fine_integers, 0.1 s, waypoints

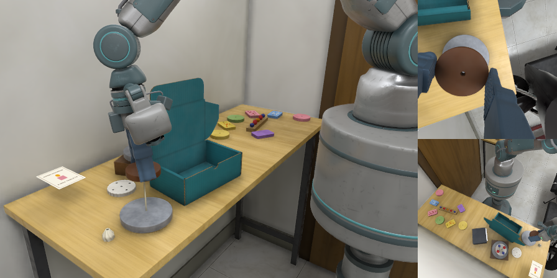R 272 520 131, -16 -6 -98, -94 32 13, 72. Camera -242 799 434, 70 -61 -37, -65 -76 1
27237,51964,13071,17374,-24096,-635,7159

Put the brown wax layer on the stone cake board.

27275,52003,12043,17372,-24107,-643,6878
